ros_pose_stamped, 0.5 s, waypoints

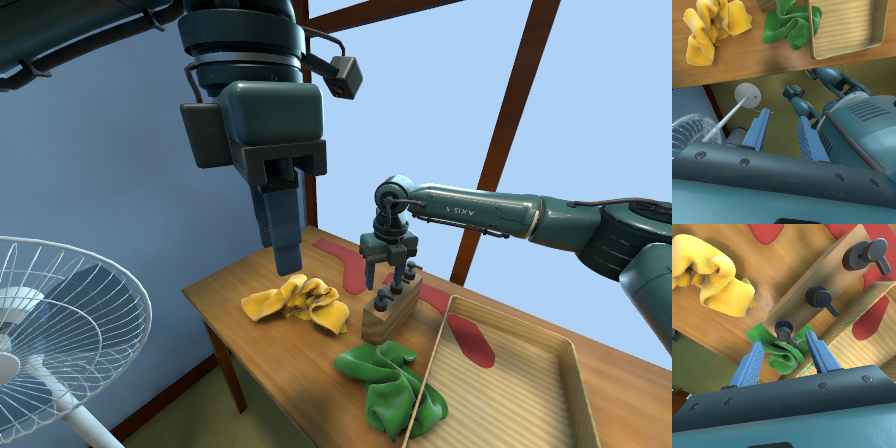R 502 -160 197, 1 0 -100, 16 -99 0, 59. L 297 23 437, 0 -2 -100, -91 -41 1, 39. Base. Camera 120 -10 546, 88 -9 -46, -11 -99 0
right_pose: {position: {x: 0.5020, y: -0.1602, z: 0.1973}, orientation: {x: 0.997, y: 0.078, z: 0.005, w: 0.002}}
right_gripper: {position: 0.0588}
left_pose: {position: {x: 0.2967, y: 0.0230, z: 0.4366}, orientation: {x: 0.839, y: -0.545, z: 0.003, w: 0.007}}
left_gripper: {position: 0.0395}
base: {forward: 0.0000, left: 0.0000, turn_left: 0.000}

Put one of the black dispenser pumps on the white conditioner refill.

right_pose: {position: {x: 0.5021, y: -0.1590, z: 0.1333}, orientation: {x: 0.997, y: 0.082, z: 0.004, w: 0.006}}
left_pose: {position: {x: 0.2965, y: 0.0233, z: 0.4366}, orientation: {x: 0.839, y: -0.545, z: 0.004, w: 0.007}}
base: {forward: 0.0000, left: 0.0001, turn_left: 0.000}
